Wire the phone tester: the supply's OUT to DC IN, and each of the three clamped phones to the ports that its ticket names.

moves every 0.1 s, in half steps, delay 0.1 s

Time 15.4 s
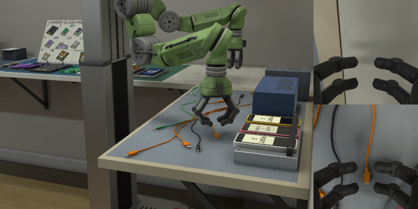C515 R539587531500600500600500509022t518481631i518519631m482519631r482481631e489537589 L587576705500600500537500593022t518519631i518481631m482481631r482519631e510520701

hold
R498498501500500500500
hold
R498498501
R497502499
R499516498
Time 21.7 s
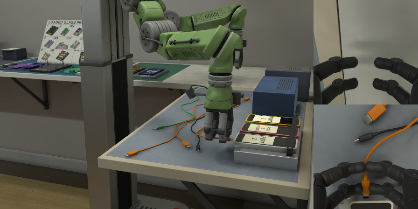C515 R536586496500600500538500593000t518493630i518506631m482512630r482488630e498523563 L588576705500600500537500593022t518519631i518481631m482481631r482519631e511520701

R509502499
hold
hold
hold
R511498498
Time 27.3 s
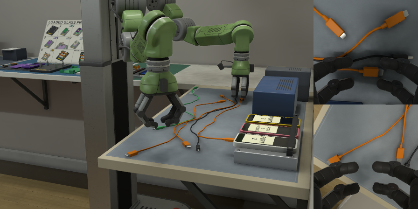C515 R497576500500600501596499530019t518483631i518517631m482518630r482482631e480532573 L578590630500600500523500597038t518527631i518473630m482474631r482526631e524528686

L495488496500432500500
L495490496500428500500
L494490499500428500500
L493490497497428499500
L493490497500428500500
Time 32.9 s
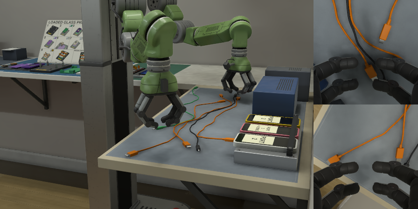C515 R497576500500600501596499530019t518483631i518517631m482518630r482482631e480532573 L575588629500600500429500570023t518521630i518482629m482482629r482518629e523531685

L499504503499478498500t500500501
L499504503499476498500
L499504503500476500500
L501502504500476500500
L501504504498478501500
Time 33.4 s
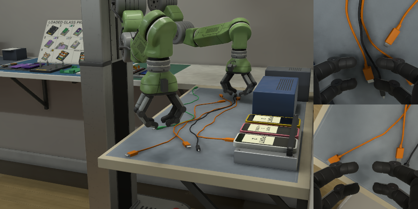C515 R497576500500600501596499530019t518483631i518517631m482518630r482482631e480532573 L576589629500600500415500553026t518521631i518479630m482479630r482521630e523532686

L501504504498478501500
L501504504500476500500
L501504504500476500500
L501512504500482500500
L501522504500486500500
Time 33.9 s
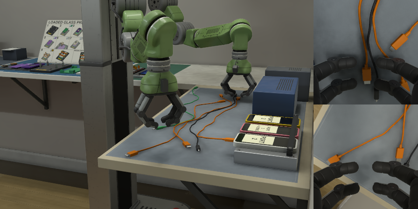C515 R497576500500600501596499530019t518483631i518517631m482518630r482482631e480532573 L576590629500600500407500537026t518521631i518479630m482479630r482521630e523532686

L499528503
L498526501
L499518503
hold
Lr500500502
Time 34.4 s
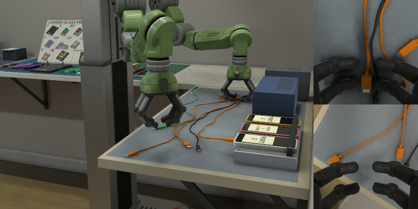C515 R497576501501600500596499530019t518483631i518517631m482518630r482482631e480532573 L576595629500600500406500533025t518521630i518479630m482479630r482521628e524533686

L499508503500500500500r500500503
L499506503
L498504504r500500504
L498502504t500497500i500502501m500502501r500502503
Lt500495500i500505500m500505500r500502502
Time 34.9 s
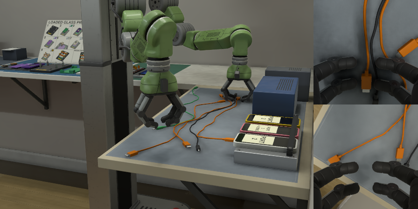C515 R497576500500600501596499530019t518483631i518517631m482518630r482482631e480532573 L576595629499600500405499532025t518520631i518479630m482479630r482521629e524533686

L498504504i500505500m500505500
Lt500496500i500505500m500505500
Li500505500m500505500
Lt500497500i500505500m500505500
Lt500497500i500505500m500505500
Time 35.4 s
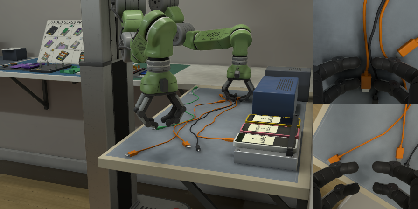C515 R497576500500600501596499530019t518483631i518517631m482518630r482482631e480532573 L576595629500600500405500533013t518515631i518486631m482486631r482521629e524533686

Lt500497500i500505500m500505500
Lt500497500i500505500m500505500
Lt500496500i500505500m500505500
Li500505500m500500499
Lt500496500i500505500
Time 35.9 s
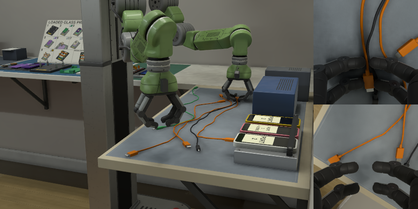C515 R497576500500600501596499530019t518483631i518517631m482518630r482482631e480532573 L576595629500600500405500533003t518511631i518493631m482491631r482521629e524533686

Lt500501499i500506499m500499499
Li500506499
Lt500497497i500505496m500505497r500497499
Lt500490494i500512491m500513492r500487495
Lt500484490i500519484m500520486r500480490
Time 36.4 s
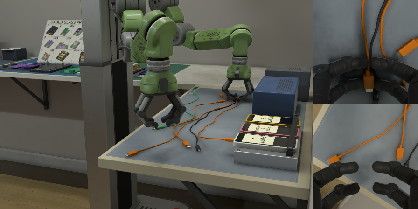C515 R497576500500600501596499530019t518483631i518517631m482518630r482482631e480532573 L576595629500600500405500533000t518512631i518496631m482491630r482521629e523533686

Lt500484489i500520483m500520485r500478489
L499498503i500520485
L499482503
L498464501500504500500i500520484m500521485
Re500502500 L495444493500516500500t500484489m500522485e503478493
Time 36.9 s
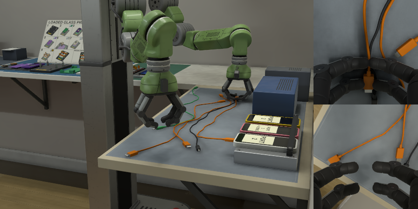C515 R497576500500600501596500530019t518483631i518517631m482518630r482482631e480532573 L576592629500600500406500533000t518511631i518497630m482491630r482518628e523533686

L489438483500532500500i500520484
L484454470500550500500
L480480460500564500500i500521484r500480489
L479494456500572500500
L481496455498574501500
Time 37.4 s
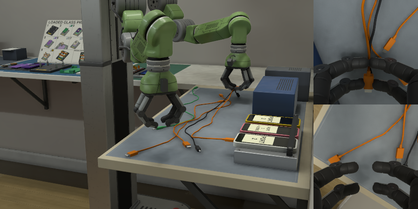C515 R497576500500600500596499530019t518483631i518517631m482518630r482482631e480532573 L572583621500600500430500572000t518511631i518497630m482491630r482518629e525528681

L479496456498576501500r500479489
L479496456500574500500
L479496459500574500500
L479496456498574501500i500521483
L479496456498574501500m500523483
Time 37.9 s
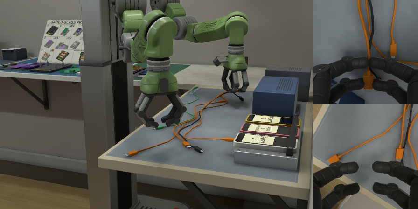C515 R497576500500600500596499530019t518483631i518517631m482518630r482482631e480533573 L567582609500600501490499599000t518511631i518497630m482491630r482518629e526525674

L484498455497572499500t500483488
L506508455499562498500
L528520456500548500500
L541520465498526501500
L541514479
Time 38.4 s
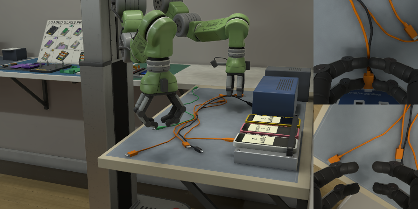C515 R497576500500600500596499530019t518483631i518517631m482518630r482482631e480533573 L569585598500600501536499593000t518510631i518497630m482491630r482518629e531521664

L527506494
L510500500499500498500r500479488
hold
hold
hold
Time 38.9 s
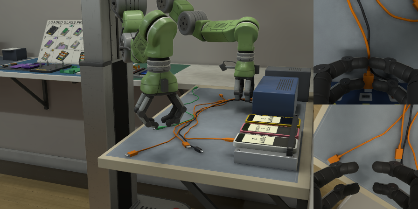C515 R497576500500600500596499530019t518483631i518517631m482518630r482482631e480533573 L574586596500600500538500593000t518510631i518497630m482491630r482518629e533520662

hold
hold
hold
hold
L498498504
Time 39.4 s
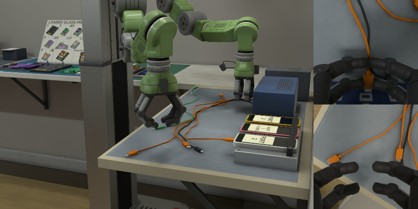C515 R497576500500600501596499530019t518483631i518517631m482518630r482482631e480533573 L574586596500600500538500593000t518510631i518497630m482491630r482518629e533520662

hold
hold
hold
hold
hold
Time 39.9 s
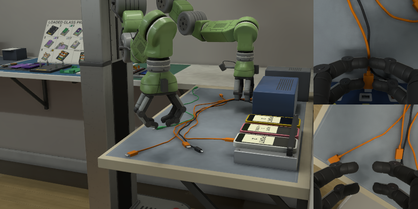C515 R497576500500600501596499530019t518483631i518517631m482518630r482482631e480533573 L574586596500600500537500593000t518510631i518497630m482491630r482518629e533520662

hold
hold
hold
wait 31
L488498508
L478498510
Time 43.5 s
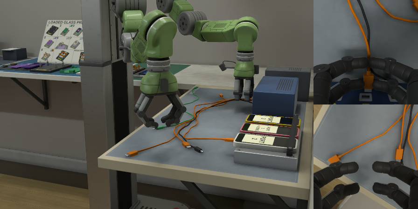C515 R497576500500600501596499530019t518483631i518517631m482518630r482482631e480533573 L572586597500600500538500593000t518510631i518497630m482491630r482518629e533520663

L471502508
L471506496
L471520472
L474530452
L485536460
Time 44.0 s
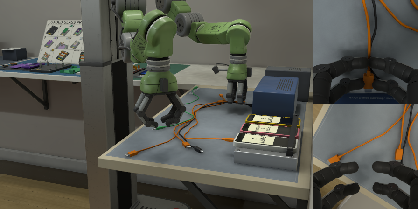C515 R497576501500600500596499530019t518483631i518517631m482518630r482482631e480533573 L566590592500600500538500593000t518510631i518497630m482491630r482518629e531521660

L491536480t500484489m500523484
L497522495t500490492i500513489m500515489r500484492
Lt500501497i500496497m500500497r500494498
Lt500510499i500484500m500489500r500502501
Lt500511500i500481501m500487500r500504501
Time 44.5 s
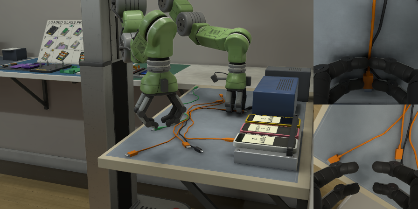C515 R497576501500600500596499530019t518483631i518517631m482518630r482482631e480533573 L565595589500600500537500593003t518512629i518493628m482488630r482517629e531521657

L499500503t500510502i500483502m500488501r500505502
Lt500504501i500492501m500494500
Li500498500m500499500
L498500504t500500501
Li500501500
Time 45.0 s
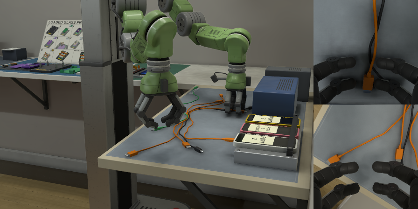C515 R497576500500600501596499530019t518483631i518517631m482518630r482482631e480533573 L565595589500600500538500593027t518521631i518478630m482478630r482521630e531521657

hold
hold
L499498503
L497482502
L495466503
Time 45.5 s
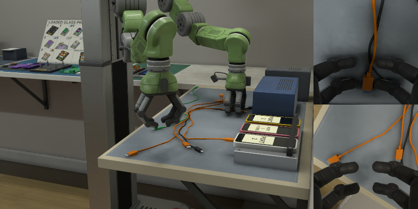C515 R497576500500600501596499530019t518483631i518517631m482518630r482482631e480533573 L565594589500600500538500593026t518521631i518479630m482479630r482522631e531521658

L495458503t500500499r500499500
L493462505
L495476503
hold
L499498503
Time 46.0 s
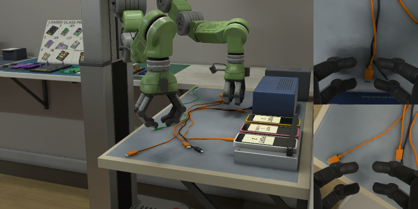C515 R497576500500600501596499530019t518483631i518517631m482518630r482482631e480533573 L564587589500600500538500593026t518521630i518479630m482479630r482521631e530520659

hold
L502500503500502500500t500498500i500502500m500502500r500499500
L507510507500510500500i500503499m500503499r500497498
L512520511500518500500i500501500m500502500r500499500
L512526511500516500500i500502499m500502499r500497499
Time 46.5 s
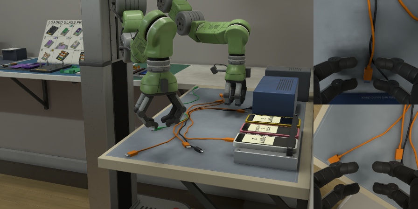C515 R497576500500600501596499530019t518483631i518517631m482518630r482482631e480533573 L566590590500600500545500589022t518519630i518481630m482481630r482519630e531520659

L507528507500510500500i500500501m500500501r500500501
L503528505
L499522503
L499512503r500501500
hold
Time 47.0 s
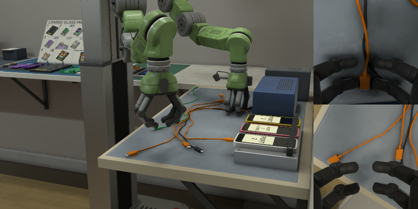C515 R497576500500600501596499530019t518483631i518517631m482518630r482482631e480533573 L567595591500600500548500588022t518519630i518481630m482481630r482519630e531521658

hold
Li500499500
Lt500497500i500502500m500502500r500498500
Lt500495500i500505500m500505500r500496500
hold
Lt500497500i500505500m500504500r500496500
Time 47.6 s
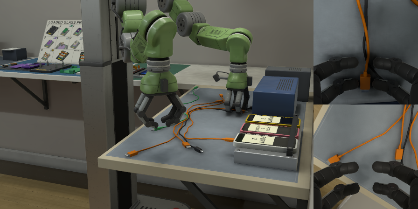C515 R497576500500600501596499530019t518483631i518517631m482518630r482482631e480533573 L567595591500600500548500588016t518515630i518484630m482484630r482517630e531521658

Lt500497500i500504500m500504500r500496500
Li500504500m500504500r500496500
Lt500497500i500504500m500499500r500501500
Lt500497500i500504500m500499500r500501500
Lt500497500i500504500
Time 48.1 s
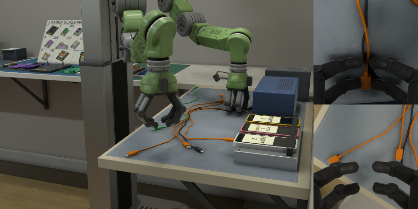C515 R497576500500600501596499530019t518483631i518517631m482518630r482482631e480533573 L567595591500600500548500588006t518511630i518490630m482486630r482516630e531521658

Lt500497500i500504500
Lt500497501i500504501
Lt500497500i500505500
Lt500496500i500505500
Li500503499
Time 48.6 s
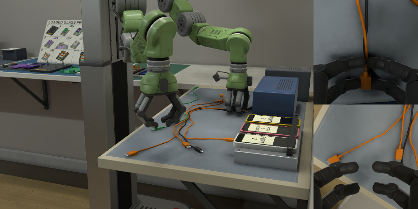C515 R497576500500600501596499530019t518483631i518517631m482518630r482482631e480533573 L567595590500600500548500588000t518508631i518493631m482485630r482517630e532521658

Lt500498498i500504497m500504498r500496498
Lt500493494i500513491m500513493r500487493
Lt500487490i500521485m500520488r500480488
Lt500486489i500523483m500521486r500479487
L498498504t500486490
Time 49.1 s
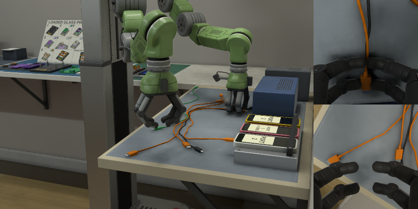C515 R497576500500600501596499530019t518483631i518517631m482518630r482482631e480533573 L567595591500600500548500588000t518507630i518494630m482487629r482514629e532521658

L498482504m500521487
L500464507
Re501500497 L510452525499490498500e498492518
L521452541500482500500
L531470535500484500500r500479487
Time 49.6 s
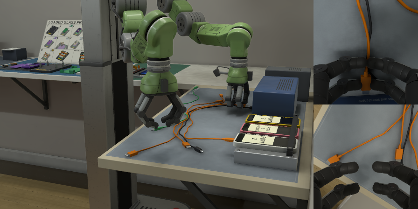C515 R497576500500600501596499530019t518483631i518517631m482518630r482482631e480533573 L568588594500600500544500590000t518508630i518494630m482488629r482514629e531520662

L535490515500490500500
L524502503
hold
L499500503
hold
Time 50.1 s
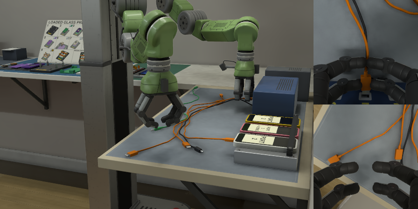C515 R497576500500600501596499530019t518483631i518517631m482518630r482482631e480533573 L574586596500600500538500593000t518507630i518494630m482488629r482514629e533519662

hold
L501500502509500496500
L506500498515500494500
L509500496511500495500
L509502496
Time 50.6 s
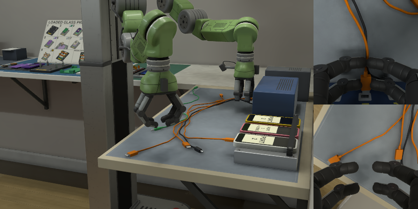C515 R497576501500600500596499530019t518483631i518517631m482518630r482482631e480533573 L575586596502600507538493592000t518507630i518494630m482488629r482514629e534517658

L509504499502500499500
L510502500
hold
L502500503
hold
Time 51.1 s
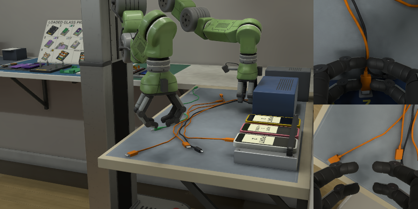C515 R497576500500600500596499530019t518483631i518517631m482518630r482482631e480533573 L577587595503600508538491592000t518507630i518494630m482488629r482514629e536516657

hold
L509498499
L517496496
L523494494t500485489
L526494492
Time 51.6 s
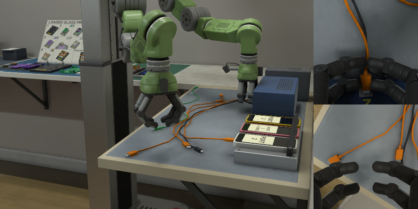C515 R497576501501600500596499530019t518483631i518517631m482518630r482482631e480533573 L578587595503600508538491592000t518507630i518494630m482488628r482514629e537515655

L526496492i500523483
L521496495
L512496499
L503496501
L499496503
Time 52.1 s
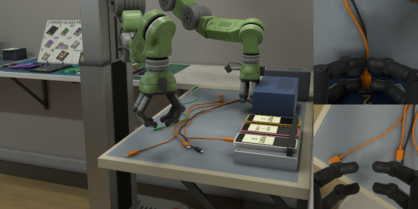C515 R497576501501600500596499530019t518483631i518517631m482518630r482482631e480533573 L579587595503600508538491592000t518508630i518494631m482488628r482513629e537515655

L496498505
hold
hold
L498498504
hold
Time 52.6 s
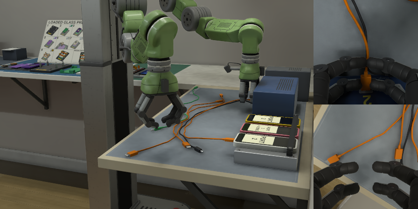C515 R497576500500600501596499530019t518483631i518517631m482518630r482482631e480533573 L579587595503600508538491592000t518508630i518494631m482488628r482513629e537515656

R500498507500498500500t500498500i500502500m500501500r500499500 Li500522483
R511500526500484500500 Lt500491492i500515488m500514492r500485491
R523500552500468500500 Lt500503498i500499497m500502499r500496498
R535502580500452500500r500499500 Lt500511501i500488500m500494502r500505501
R544504596500442500500 Lt500512501i500485500m500492502r500506501
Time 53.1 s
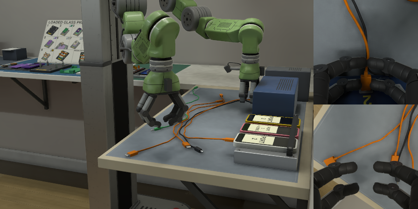C515 R500576507500600500590500544022t518481631i518519631m482519630r482481631e480536581 L578587595503600508538491592000t518509629i518494629m482487629r482514629e537515656

R548506603500436500500 Lt500511501i500485501m500492502r500506501
R550506604500434500500 L499496503t500504500i500493501m500495501
R550506604502434499500 L494478502i500498501m500499501r500501501
R550508604502434499500 L485462506498500501500t500499500i500501500m500501500
R548508605502434499500 L457460522492498503500t500499500r500499500
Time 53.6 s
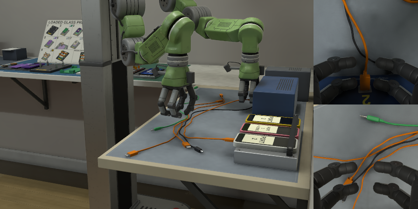C515 R513578533500600500552500586022t518481631i518519631m482519630r482481631e477540599 L578584595503600508538491592025t518520631i518479631m482480631r482520631e536515657

R548506605502434499500 L435472542489496505500i500501500
R548504605502434499500 L440482572491488504500
R549506607502434499500 L465488594492478503500
R551506606502434499500 L494494608497468502500
R551506603502434499500 L515498611498464501500
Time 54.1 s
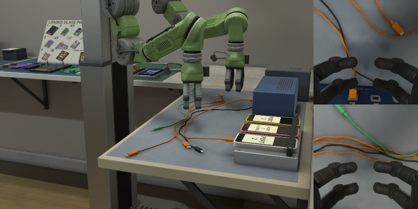C515 R526580560499600500494500600022t518481631i518519631m482519630r482481631e471540610 L566578610501600500527500596023t518520631i518480631m482480631r482519631e525524678

R552506600502434499500 L524498610501462502500
R551508603502434499500 L525498611503462501500
R550508604502434499500 L524498612503462501500
R550508604502434499500 L522498613502462499500e468500553
R550506604503434498500 L522498613502462499500e468498546
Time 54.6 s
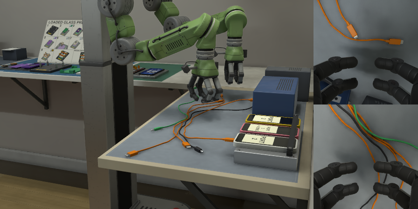C515 R539582586499600499440500580022t518481631i518519631m482519630r482481631e469540611 L573578638500600500495500600023t518520631i518481631m482480631r482519631e517526694

R551504603503434498500 L524498612503462501500e470498538
R551506603502434499500e519502496 L524498612503462501500e472498529
R552506605502434499500 L525498611502462499500
R551508603502434499500 L524498612502462499500
R551506603503436498500 L524498612503462501500
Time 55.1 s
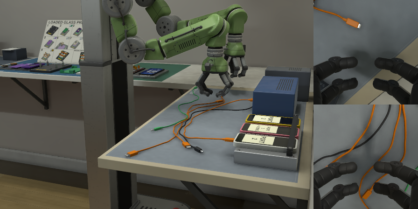C515 R552584613499600499405499532022t518481631i518519631m482519630r482481631e479539611 L579577667500600499462501593023t518520631i518481631m482480631r482519631e510526701

R550504601503436498500 L522498611503464501500
R548504598502438499500 L522498611502464499500
R539504578502450499500 L522498611502464499500
R527502557502464499500 L522498606502464499500
R515500529502482499500 L517498585503470501500
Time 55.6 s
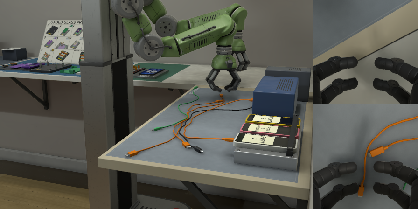C515 R564586637499600500402499478022t518481631i518519631m482519630r482481631e491537616 L586576698500600499432501574023t518520631i518481631m482480631r482519631e510526701

L509498559503480501500
R500498500 L504498531503490501500
L500498510502496499500
hold
hold
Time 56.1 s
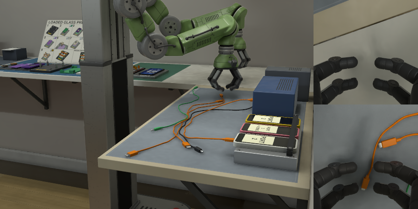C515 R565586639500600500403500476022t518481631i518519631m482519630r482481631e492537617 L587576706500600500426500567023t518520631i518481631m482480631r482519631e511526701

hold
hold
R498500497
L498498497
hold
L496498498
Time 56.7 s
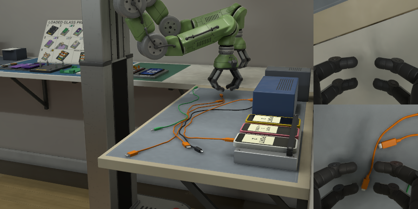C515 R565586638500600500403500476022t518481631i518519631m482519630r482481631e492537616 L587576705500600500426500567023t518520631i518481631m482480631r482519631e511526701

hold
hold
R492506510500516500500
R486516519500534500500
R485526525500542500500
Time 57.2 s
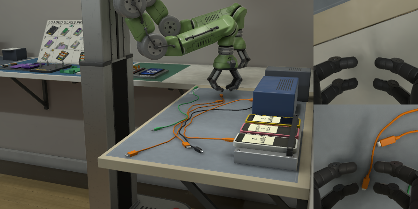C515 R564587640500600500401500487022t518481631i518519631m482519630r482481631e491537617 L587576705500600500426500567023t518520631i518481631m482480631r482519631e511526701

R487530521502538499500
R492532513502524499500
R495532503
R497520499
R497506499
